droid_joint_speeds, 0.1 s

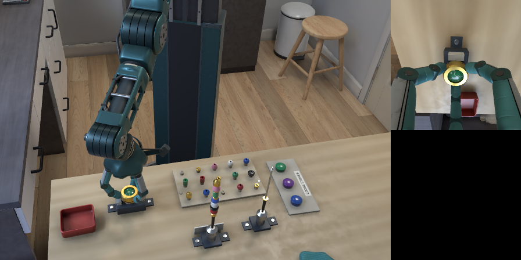R joints 3 37 35 1 -112 1, 480 -16 56, 0 1 -100, 100 -6 0, 38, tips 0 -27 152, 23 13 152, -24 14 152. Torso joints 820. Base. Camera 1094 245 835, -74 -13 -66, -19 98 3

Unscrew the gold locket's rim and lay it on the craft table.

[-0.32, -0.19, 0.35, -1.25, 0.17, -1.81, 0.84, 0.000, 0.000, 0.000, 0.000, 0.000, 0.000, 0.000, 0.000, 0.000, 0.000, 0.000, 0.000, 0.00]
